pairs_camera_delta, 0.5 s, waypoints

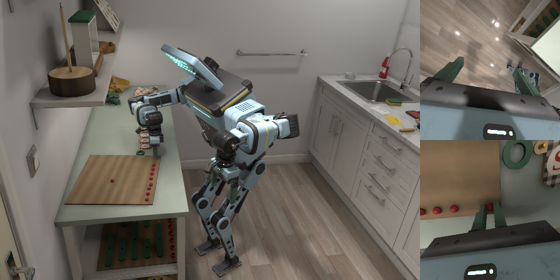R -292 75 1866, -5 88 47, -16 -47 87, 16. L 48 189 1283, -4 88 47, -54 -41 73, 110. Base. Camera 977, 4 -88 -47

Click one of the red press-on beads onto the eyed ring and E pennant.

R: position x=-58 y=-64 z=+43 rotation rx=+0.0 ry=+0.2 rz=-0.3 grip=-16 | L: position x=+0 y=+0 z=+0 | base forward=+0 left=+0 turn_left=+0.0
